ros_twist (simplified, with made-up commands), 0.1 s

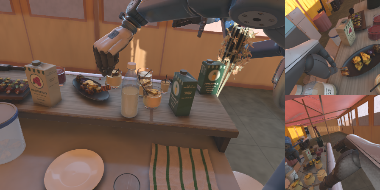R 677 47 1392, 15 82 -56, 95 3 30, 136, tips 21 -15 175, 30 148 177, 6 149 178, -18 150 173, -40 147 146. L 808 564 1241, 9 -3 -100, -30 -95 0, 0, tips 21 -57 176, 24 -75 178, 9 -64 90, -14 -60 80, -31 -59 72. Camera 310 1080 1558, 44 -74 -51, -83 -55 8

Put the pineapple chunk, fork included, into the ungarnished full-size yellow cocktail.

right_twist: {linear: {x: 0.000, y: 0.000, z: 0.000}, angular: {x: 0.00, y: 0.00, z: 0.00}}
right_gripper: {position: 0.136}
right_thumb: {thumb_x: 0.000, thumb_y: 0.000, thumb_z: 0.000}
right_index: {index_x: 0.000, index_y: 0.000, index_z: 0.000}
right_middle: {middle_x: 0.000, middle_y: 0.000, middle_z: 0.000}
right_ring: {ring_x: 0.000, ring_y: 0.000, ring_z: 0.000}
right_little: {little_x: 0.000, little_y: 0.000, little_z: 0.000}
left_twist: {linear: {x: -0.068, y: -0.127, z: 0.095}, angular: {x: -0.01, y: -0.02, z: -0.46}}
left_gripper: {position: 0.000}
left_thumb: {thumb_x: 0.000, thumb_y: 0.000, thumb_z: 0.000}
left_index: {index_x: 0.000, index_y: 0.000, index_z: 0.000}
left_middle: {middle_x: 0.000, middle_y: 0.000, middle_z: 0.000}
left_ring: {ring_x: 0.000, ring_y: 0.000, ring_z: 0.000}
left_little: {little_x: 0.000, little_y: 0.000, little_z: 0.000}
